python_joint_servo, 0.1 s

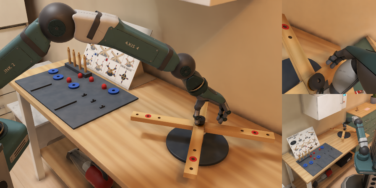R joints 76 44 74 25 0, 245 -681 115, 0 0 -100, 24 -97 0, 64, tips 10 5 124, 24 85 125, 6 84 125. Torso joints 474. Base. Camera -559 -532 655, 87 9 -49, 11 -99 1
arm.servo_j([1.327, 0.763, 1.298, 0.433, 0.002])
arm.gripper.move(0.064)
arm.move_thumb(0.010, 0.005, 0.124)
arm.move_index(0.024, 0.085, 0.125)
arm.move_middle(0.006, 0.084, 0.125)
torso.move(0.474)
base.move(0.000, 0.000, 0.000)

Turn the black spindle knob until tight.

arm.servo_j([1.307, 0.740, 1.339, 0.415, -0.001])
arm.move_thumb(0.015, 0.006, 0.124)
arm.move_index(0.024, 0.084, 0.125)
